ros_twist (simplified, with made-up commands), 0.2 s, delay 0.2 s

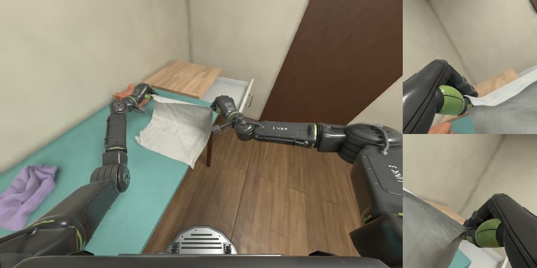R 630 -57 970, 69 34 -64, 63 16 76, 0, tips 15 40 126, 22 50 125, 4 48 126, -13 47 122, -27 49 109. L 753 252 961, 68 -36 -64, -63 16 -76, 0, tips 13 -41 125, 20 -51 126, 3 -49 125, -13 -47 122, -28 -49 109. Base. Head 0 48. Camera 103 0 1363, 67 0 -74, 0 -100 0

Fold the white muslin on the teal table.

right_twist: {linear: {x: -0.029, y: 0.017, z: 0.004}, angular: {x: 0.00, y: 0.09, z: 0.00}}
right_gripper: {position: 0.000}
right_thumb: {thumb_x: 0.000, thumb_y: 0.000, thumb_z: 0.000}
right_index: {index_x: 0.000, index_y: 0.000, index_z: 0.000}
right_middle: {middle_x: 0.000, middle_y: 0.000, middle_z: 0.000}
right_ring: {ring_x: 0.000, ring_y: 0.000, ring_z: 0.000}
right_little: {little_x: 0.000, little_y: 0.000, little_z: 0.000}
left_twist: {linear: {x: -0.037, y: 0.016, z: -0.005}, angular: {x: 0.04, y: 0.14, z: 0.00}}
left_gripper: {position: 0.000}
left_thumb: {thumb_x: 0.000, thumb_y: 0.000, thumb_z: 0.000}
left_index: {index_x: 0.000, index_y: 0.000, index_z: 0.000}
left_middle: {middle_x: 0.000, middle_y: 0.000, middle_z: 0.000}
left_ring: {ring_x: 0.000, ring_y: 0.000, ring_z: 0.000}
left_little: {little_x: 0.000, little_y: 0.000, little_z: 0.000}
cmd_vel: {linear: {x: 0.000, y: 0.000}, angular: {z: 0.00}}
head: {pan: 0.00, tilt: 0.00}
